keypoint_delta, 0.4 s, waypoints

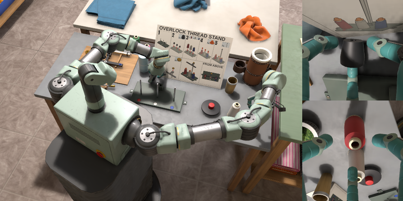R 511 1175 782, 0 100 0, -98 0 -22, 65, tips 0 -41 146, 35 20 147, -35 20 147. L 2 1300 1122, -18 95 25, 98 17 7, 49, tips 0 32 147, 28 -16 147, -28 -16 146. Base. Camera 1321, -1 81 59, 100 1 0

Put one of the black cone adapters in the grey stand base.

R500500500505500500496500498t500500500i500500500m500500500 L499500499493499500510502502t500495500i496502500m504502500 B500500499
